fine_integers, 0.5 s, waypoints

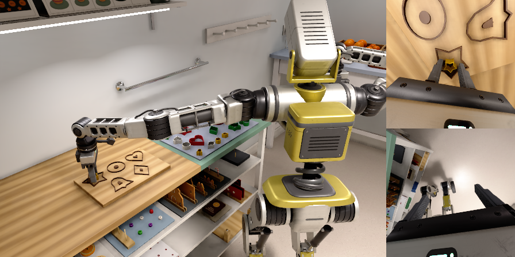R 336 -224 201, 0 0 -100, 0 -100 0, 110. L 47 778 35, 1 0 -100, -99 -16 -1, 37. Base. Camera -902 410 722, 88 -2 -47, -3 -100 -3
33621,-22374,20103,-31411,22,14,11000,4700,77807,3491,-23887,20321,-43,3681,0,0,0

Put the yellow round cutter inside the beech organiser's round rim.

33611,-22337,20109,-31410,21,12,11000,5419,76578,6257,-23809,20429,-47,3681,-48,-2,0
